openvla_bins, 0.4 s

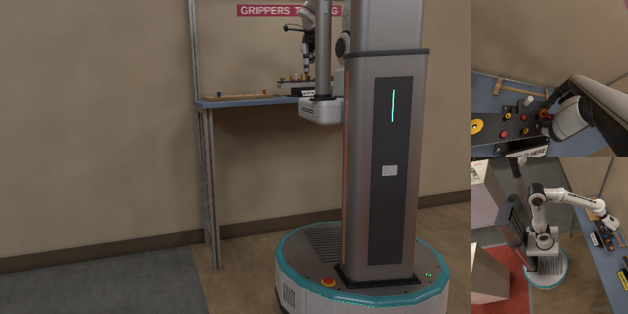R 378 -453 1765, 9 97 25, 27 -26 93, 15, tips 31 38 177, 30 93 178, 8 57 91, -14 54 84, -30 53 77. Base. Camera 934, -5 -98 -21

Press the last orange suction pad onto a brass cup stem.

93 111 118 129 148 132 28 128 128 128 128 128 128 128 128 128 128 128 128 128 128 128 128 128 128
